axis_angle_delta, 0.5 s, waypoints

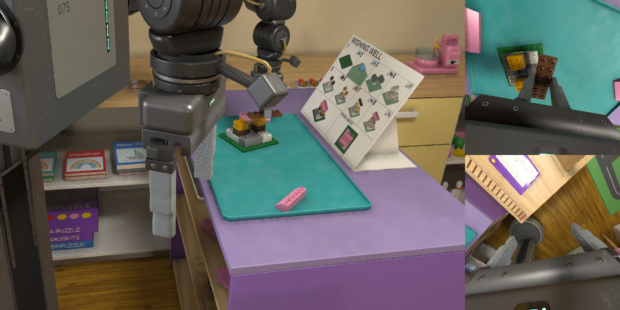R 451 -368 1150, 0 0 -100, 0 -100 0, 110. L 366 525 896, 0 0 -100, 53 -85 1, 31. Base. Camera 610 -820 1437, -21 87 -45, 96 26 5

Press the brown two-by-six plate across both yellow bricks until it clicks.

right position: 0.0 0.0 0.0
left position: -4.8 3.4 -1.8; rotation: 0.01 0.02 1.00 17.5; gripper: 2.2
base: 0.0 0.0 0.0
